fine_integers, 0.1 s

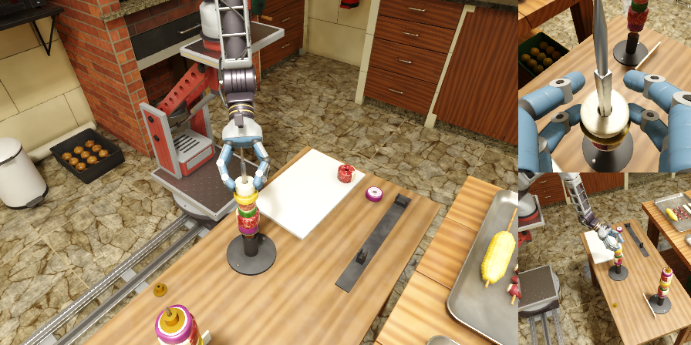R 672 -463 282, 55 -62 -56, -75 -66 -1, 36, tips 19 -26 147, 18 26 147, -18 27 147, -18 -27 147. Base. Camera 1068 -861 826, -49 55 -68, 77 63 -4
67244,-46275,28231,22546,-10294,12062,3554,1868,-2556,14672,1842,2598,14680,-1842,2704,14661,-1842,-2697,14659,0,0,0

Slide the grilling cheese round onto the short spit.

67244,-46274,28031,22553,-10290,12057,3559,1866,-2578,14677,1842,2649,14689,-1842,1107,14260,-1842,-1202,14258,3,-15,0
